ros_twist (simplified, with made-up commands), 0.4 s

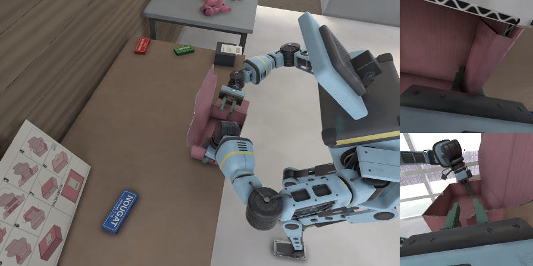R 537 -106 863, 11 99 -5, 99 -11 10, 31. L 578 123 799, 29 -4 -96, 13 99 0, 14. Base. Camera 525 801 1762, 8 -64 -77, -98 -20 6

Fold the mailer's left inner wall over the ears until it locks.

right_twist: {linear: {x: 0.000, y: 0.000, z: 0.000}, angular: {x: 0.00, y: 0.00, z: 0.00}}
right_gripper: {position: 0.033}
left_twist: {linear: {x: -0.002, y: -0.013, z: 0.080}, angular: {x: 0.00, y: 0.00, z: 0.01}}
left_gripper: {position: 0.034}
cmd_vel: {linear: {x: 0.000, y: 0.000}, angular: {z: 0.000}}
